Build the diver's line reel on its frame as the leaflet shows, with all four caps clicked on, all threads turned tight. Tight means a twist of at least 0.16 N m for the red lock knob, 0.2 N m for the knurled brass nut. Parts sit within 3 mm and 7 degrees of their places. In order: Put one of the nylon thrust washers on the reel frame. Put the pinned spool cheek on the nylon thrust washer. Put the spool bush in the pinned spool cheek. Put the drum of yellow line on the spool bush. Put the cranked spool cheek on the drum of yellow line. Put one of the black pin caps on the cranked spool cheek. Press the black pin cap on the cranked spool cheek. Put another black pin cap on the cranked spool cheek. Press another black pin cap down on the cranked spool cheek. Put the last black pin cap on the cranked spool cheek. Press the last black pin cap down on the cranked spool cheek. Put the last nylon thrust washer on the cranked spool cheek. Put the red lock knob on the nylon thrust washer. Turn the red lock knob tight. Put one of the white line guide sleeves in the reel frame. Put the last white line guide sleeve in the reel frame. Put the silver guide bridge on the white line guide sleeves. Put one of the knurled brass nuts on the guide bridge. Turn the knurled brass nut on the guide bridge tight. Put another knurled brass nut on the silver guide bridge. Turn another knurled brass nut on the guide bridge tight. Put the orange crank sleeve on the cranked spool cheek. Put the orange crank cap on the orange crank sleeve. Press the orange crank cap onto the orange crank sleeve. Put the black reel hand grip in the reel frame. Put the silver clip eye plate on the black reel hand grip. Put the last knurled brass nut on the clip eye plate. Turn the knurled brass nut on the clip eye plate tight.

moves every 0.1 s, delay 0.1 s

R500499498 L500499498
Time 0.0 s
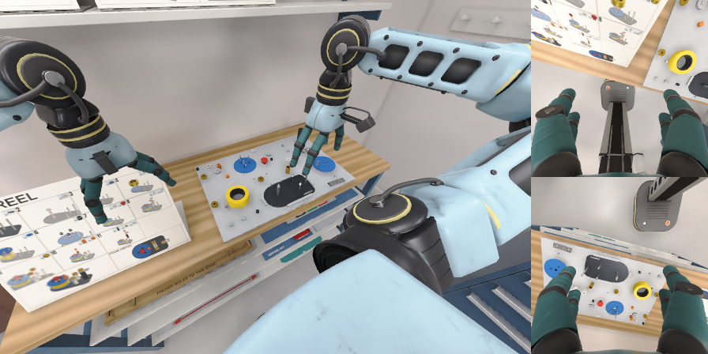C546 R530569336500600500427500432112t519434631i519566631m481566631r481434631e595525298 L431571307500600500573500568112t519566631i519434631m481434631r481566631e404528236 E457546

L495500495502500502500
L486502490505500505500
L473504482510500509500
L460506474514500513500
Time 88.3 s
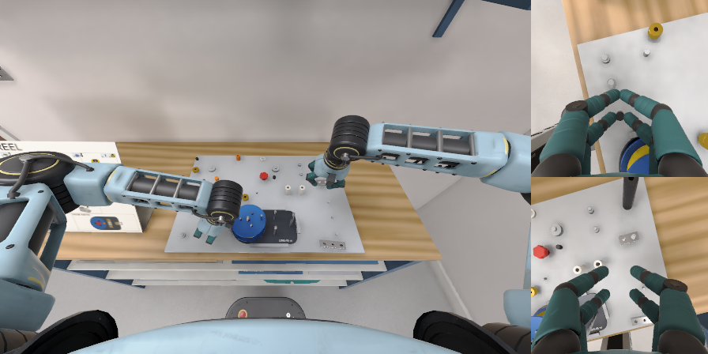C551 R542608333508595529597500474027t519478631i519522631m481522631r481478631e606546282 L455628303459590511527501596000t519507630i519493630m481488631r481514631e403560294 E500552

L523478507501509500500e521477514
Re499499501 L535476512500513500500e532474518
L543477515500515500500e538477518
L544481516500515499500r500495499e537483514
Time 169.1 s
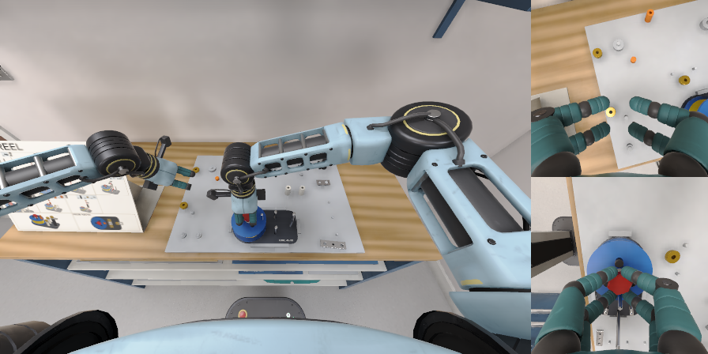C551 R485621310500600499509501600002t519491629i519509629m481511629r481490629e558545303 L432609334511590542597500474020t519518609i519482609m481481609r481519609e373549256 E500552

R501498499501572500500i500490496r500510496
R501498499500572500500
R501499499500573500500
R501499499500573500500
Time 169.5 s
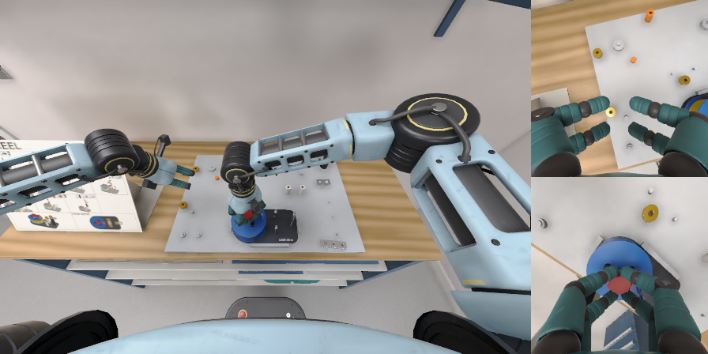C551 R485620310500600499589500546001t519491630i519508629m481510630r481490629e558542303 L432608334511590542597500474020t519518609i519482609m481481609r481519609e373549256 E500552

R501499499501572499500
R501499499501572499500
R501499499500572499500
R501499499500572500500
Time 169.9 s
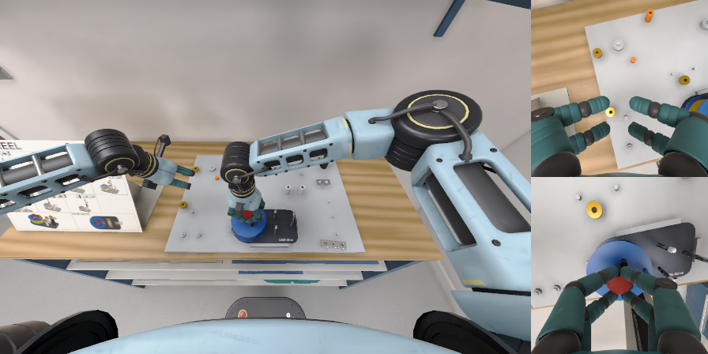C551 R485620310501600500595499470001t519491630i519508629m481510630r481490629e557541303 L432608334511590542597500474020t519518609i519482609m481481609r481519609e373549256 E500552

R501499499501572500500e496491499
R501499499501572500500
R500499498500573500500
R500499499500573500500
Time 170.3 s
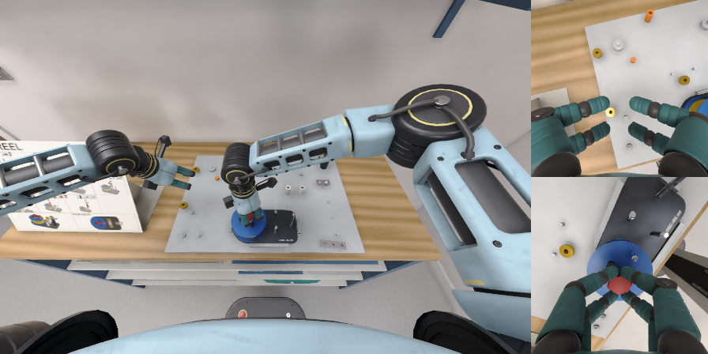C551 R485621310500600500526500403001t519491630i519508629m481510630r481491629e556539302 L432608334511590542597500474020t519518609i519482609m481481609r481519609e373549256 E500552

R500499499500572500500
R501499499500572499500t499506498i500493497m500491496r500507497
R500499499500572499500t500502499i500498499m500497499r500502499
R500499499500568500500t500499500i500501500m500501500r500499500
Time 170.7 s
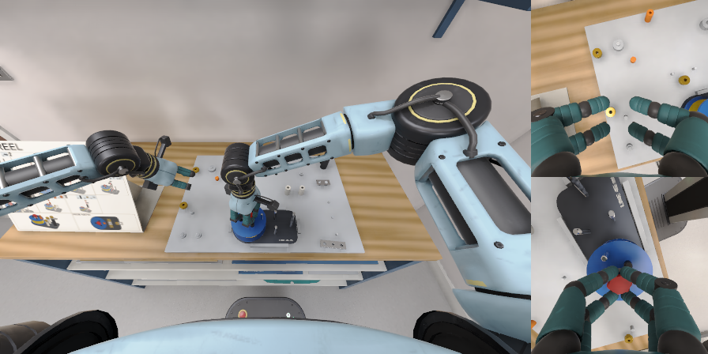C551 R485621310501600500441500419001t519491630i519509629m481510630r481490629e555536302 L432608334511590542597500474020t519518609i519482609m481481609r481519609e373549256 E500552

R501499499500547500500t500497500i500503500m500503500r500497500
R501499499500524500500t500495500i500505500m500505500r500495500
Rt499492500i500509501m500508501r500492501
Rt499492501i500510502m500509501r500491501
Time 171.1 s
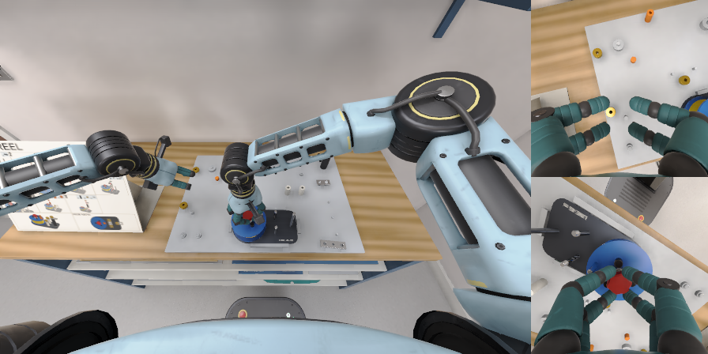C551 R485621310501600499413500451011t519486630i519513629m481514630r481486630e554535302 L432608334511590542597500474020t519518609i519482609m481481609r481519609e373549256 E500552

Rt499495501i500510502m500505501r500492502
Ri500504501r500497501
Ri500500501r500500501
R501499499500487500500i500498500
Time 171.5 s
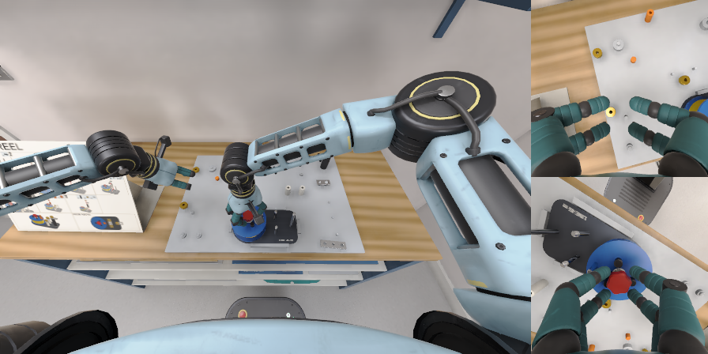C551 R485620310501600499413500451024t518481631i519521631m481519631r481480631e554535302 L432608334511590542597500474020t519518609i519482609m481481609r481519609e373549256 E500552

R501499499500464500500
R501499499500444501500e502504501
R501500499500434501500
R501500499500432501500
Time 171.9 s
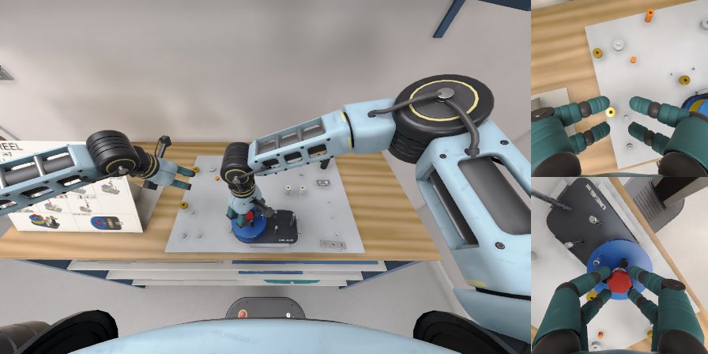C551 R485620310500600499444500417022t518481631i519519631m481519631r481481631e555536302 L432608334511590542597500474020t519518609i519482609m481481609r481519609e374549256 E500552

R501500499500431500500
R501500499500431500500
R501500498500431500500
R501499499500431501500
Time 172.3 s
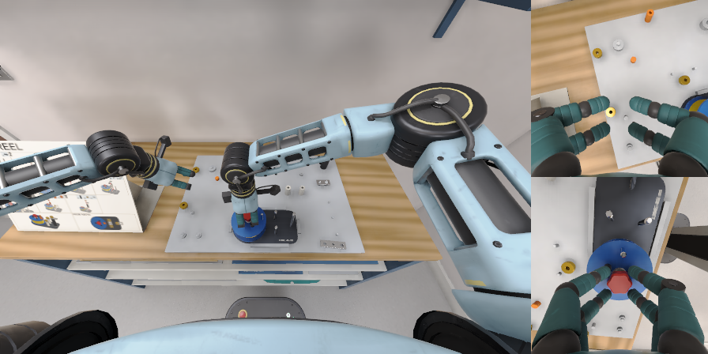C551 R485621310501600499525499403022t518481631i519519631m481519631r481481631e556539302 L432608334511590542597500474020t519518609i519482609m481481609r481519609e373549256 E500552

R501499499500431501500
R502500499500431500500
R501500499500431500500
R501499499500431501500
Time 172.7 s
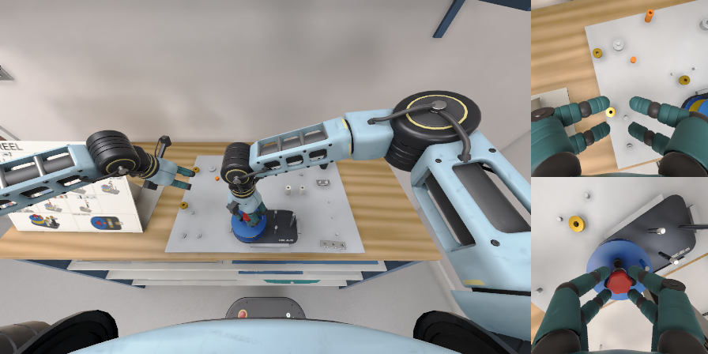C551 R485620310501600499590499456022t518481631i519519631m481519631r481481631e557541303 L432608334511590542597500474020t519518609i519482609m481481609r481519609e373549256 E500552

R501499499500431501500e501501500
R501499499500431501500t500505500i500495500m500496500r500506500
R501499499500431500500
R501500498500444500500t500505500i500495500m500496500r500506500
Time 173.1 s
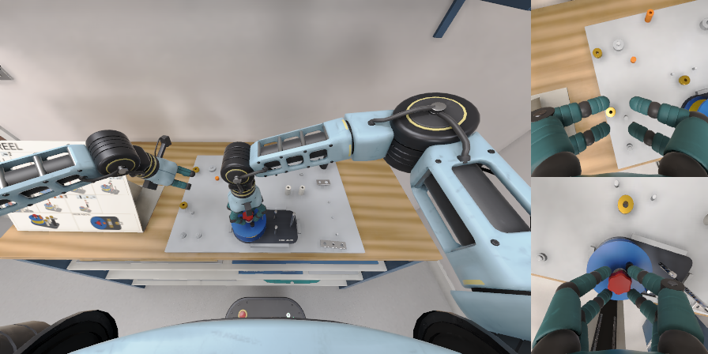C551 R485620310500600500592500539018t518483631i519517631m481518631r481483631e557542303 L432608334511590542597500474020t519518609i519482609m481481609r481519609e373549256 E500552

R501500499500466501500t500505500i500495500m500496500r500505500
R501500499500497501500m500496500
R501499499500526500500t500502499i500497499m500497499r500504498
R501499499500546500500t500505498i500492497m500492497r500510496
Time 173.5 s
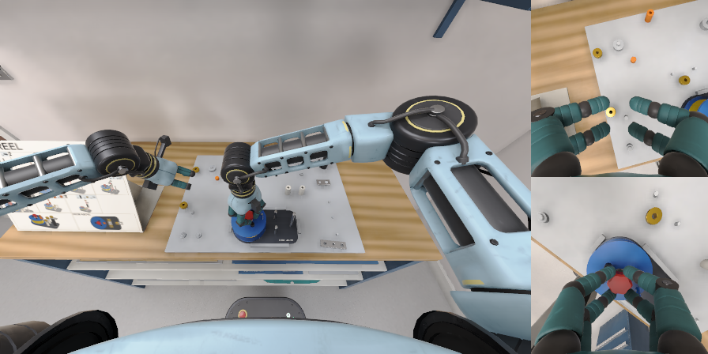C551 R485620310500600499578500563008t518488631i519512631m481513631r481489631e558543303 L432608334511590542597500474020t519518609i519482609m481481609r481519609e373549256 E500552

R501499499500555500500t500509496i500487494m500487494r500514493
R501499499501557500500t500509496i500487494m500486494r500514494
R501499499501557500500r500513494
R501499499500557499500t500503499i500494498m500494498r500506498
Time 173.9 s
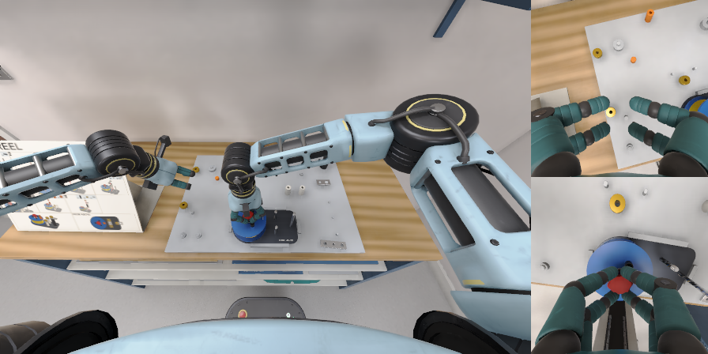C551 R485620310500600500600500508002t518491630i519509630m481510629r481492630e558542303 L432608334511590542597500474020t519518609i519482609m481481609r481519609e373549256 E500552

R501499499500557500500t500499500i500501500m500501500r500499500e497493499
R501499499500547500500t500497500i500503500m500503500r500497500
R501499499500528500500t500496500i500506500m500504500r500494500
Rt500494500i500510501m500506500r500489501
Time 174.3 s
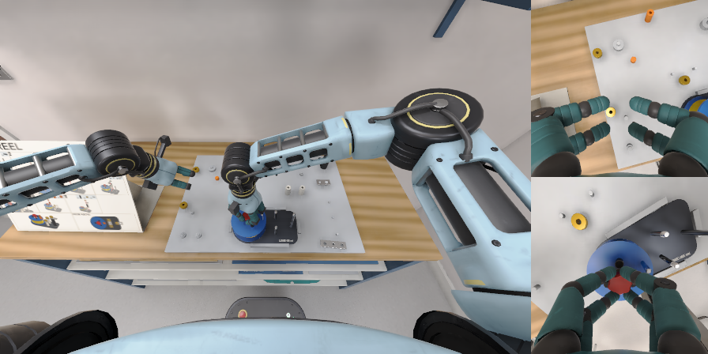C551 R485620310500600499583500445005t518487630i519508629m481514630r481493629e557540303 L432608334511590542597500474020t519518609i519482609m481481609r481519609e373549256 E500552

Rt500493501i500512502m500507501r500486502
Rt500495501i500514503m500504501r500484503
Ri500513503r500486503
Rr500495501
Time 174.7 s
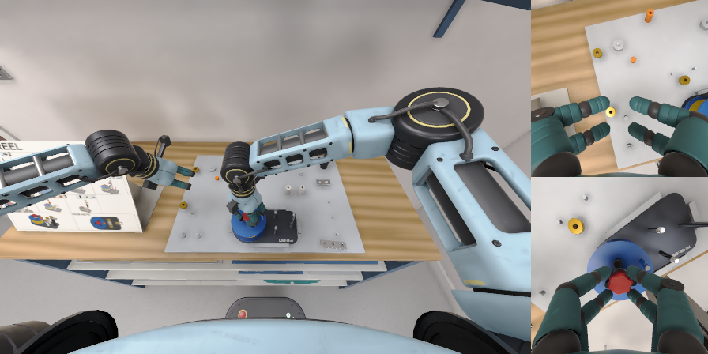C551 R485620310500600499582499443021t518481631i519519631m481519631r481480631e557540303 L432608334511590542597500474020t519518609i519482609m481481609r481519609e373549256 E500552

Ri500500501r500501500
Ri500497499r500504499
Ri500496499
hold
Rr500501500
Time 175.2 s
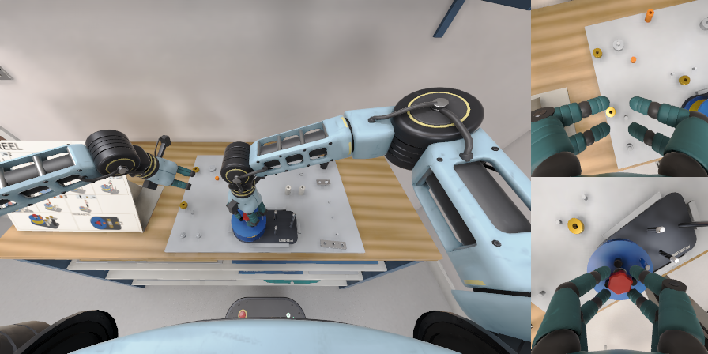C551 R485620310500600499582499443022t518481631i519519631m481519631r481480631e557540303 L432608334511590542597500474020t519518609i519482609m481481609r481519609e373549256 E500552

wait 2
R502499498501501500500
R502498498t500505500i500496500m500495500r500504500
hold
R501498499501500500500t500505500i500496500m500495500r500505500
R501499499t500505500i500496500m500495500r500504500
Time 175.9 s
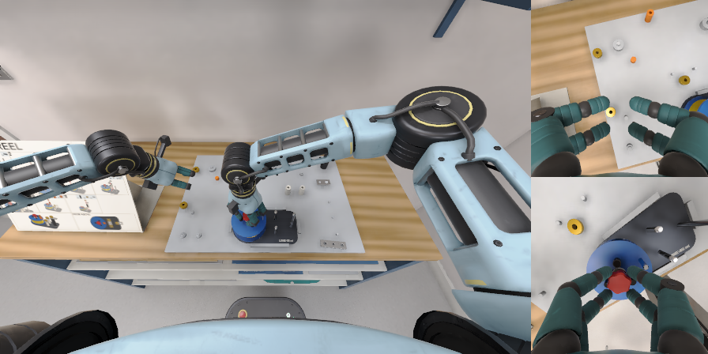C551 R485620310500600500582500442016t518484631i519517631m481516631r481483631e557540303 L432608334511590542597500474020t519518609i519482609m481481609r481519609e373549256 E500552

Rt500505500i500496500m500495500r500505500
Rt500501500i500501500m500495500r500499500
Rt500501500i500499500m500499500r500501500
Rt500506497i500490496m500492496r500509496
Rt500512495i500482493m500485493r500518493
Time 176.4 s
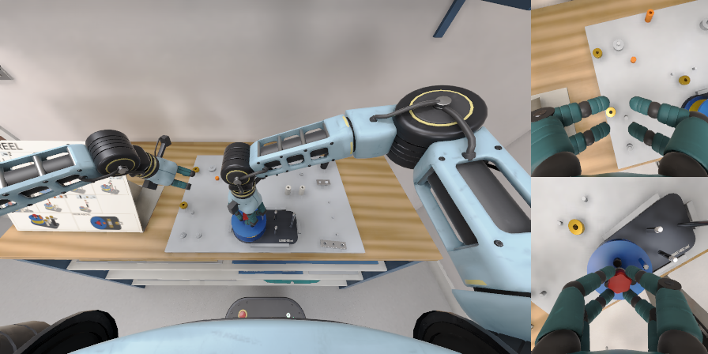C551 R485620310500600501582500442012t518487632i519515631m481512632r481485631e557539303 L432608334511590542597500474020t519518609i519482609m481481609r481519609e373549256 E500552

Ri500484493m500485493r500517493
R501499499500502500500t500512494i500485493m500484492r500515493
R501499499500512500500t500513494i500485493m500481491r500515493
R502499499500524501500t500514493i500483491m500479489r500516492
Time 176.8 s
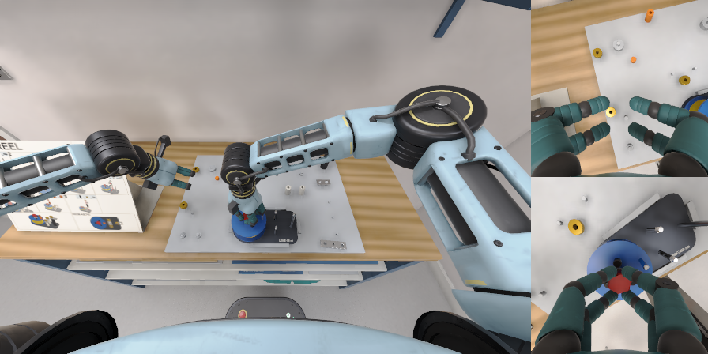C551 R485620310500600501582500442005t519490630i519511630m481510630r481490630e557540303 L432608334511590542597500474020t519518609i519482609m481481609r481519609e374549256 E500552

R502499499500533501500i500483492
R502499499500535500500i500485492r500514493
R501499499500526500500i500487494m500478488r500513494
R502499499500521500500
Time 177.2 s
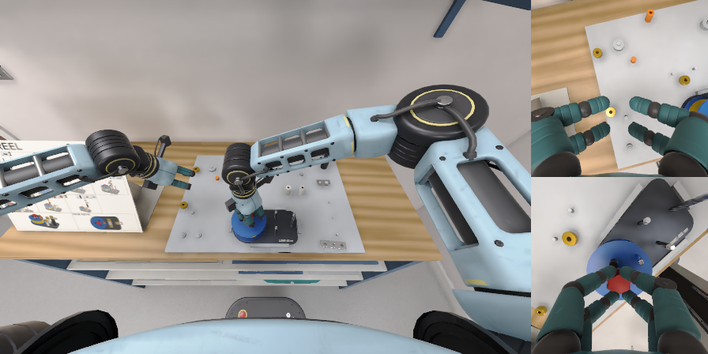C551 R485620309500600500562500421003t519489630i519508629m481511631r481492629e557539302 L432608334511590542597500474020t519518609i519482609m481481609r481519609e374549256 E500552

hold
hold
hold
R501499500500506499500
